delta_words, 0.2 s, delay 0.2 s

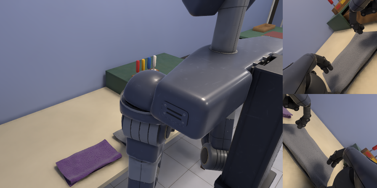R 129 701 963, -26 93 27, -84 -35 40, 53, tips 15 13 124, 23 80 125, 6 81 125, -10 41 64, -22 40 58. L -1 702 835, -26 93 26, 41 35 -84, 54, tips 15 -12 124, 24 -81 126, 6 -81 126, -10 -41 64, -21 -39 59. Base. Camera 1538, 2 49 87, 100 -4 0

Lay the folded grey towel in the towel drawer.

R left 7 up 34 away 2 tipnear 7 tipright 7 close 1t500500500i500500500m500500500r500500501l501499502 L left 3 up 33 away 5 tipnear 7 tipright 7 close 1t500500500i500501500m500500500r500501501l501500500 B500500500
